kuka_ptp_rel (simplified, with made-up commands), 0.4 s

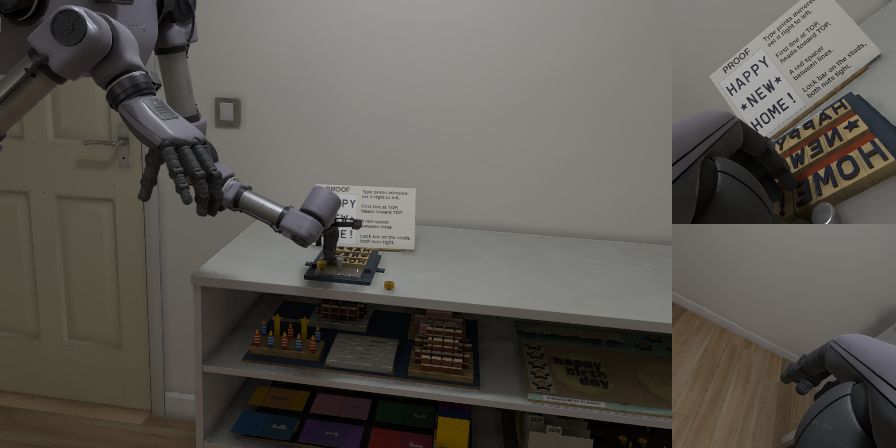R joints 12 36 131 -147 99 -157, 430 -247 345, 0 0 -100, 100 0 0, 96, tips 15 -12 123, 26 105 124, 5 106 125, -16 106 122, -40 102 103. L joints -1 8 74 -40 -95 116, 318 473 47, -10 24 -97, 37 -89 -26, 26, tips 18 -29 124, 23 -70 125, 5 -70 125, -11 -40 66, -27 -37 59. Torso joints 783. Base. Camera 995 -967 558, -40 88 -26, 90 43 4

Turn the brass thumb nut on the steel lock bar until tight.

R: PTP_REL {A1 0.05, A2 -0.25, A3 -0.02, A4 -0.17, A5 0.08, A6 -0.11}
L: PTP_REL {A1 -1.09, A2 -1.65, A3 1.49, A4 -1.27, A5 -1.32, A6 1.02}
L: GRIP(34.5)
L: SET_thumb({thumb_x -2.3, thumb_y 5.3, thumb_z 0.3})
